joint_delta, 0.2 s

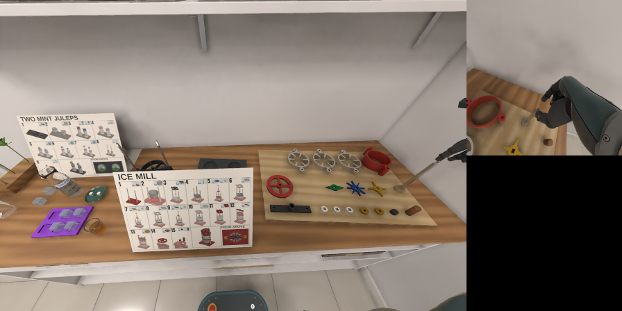R joints 114 78 -122 51 67 -62 81, 467 -781 227, 25 -2 -97, -9 -100 -1, 13, tips 15 27 124, 15 66 126, 7 44 74, -10 40 67, -22 39 60. Torso joints 708. Base. Head -3 46. Camera 133 -11 631, 69 -3 -72, -5 -100 0

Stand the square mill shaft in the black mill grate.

R475505496521491520536501t500500500i501500500r500500499l500500500
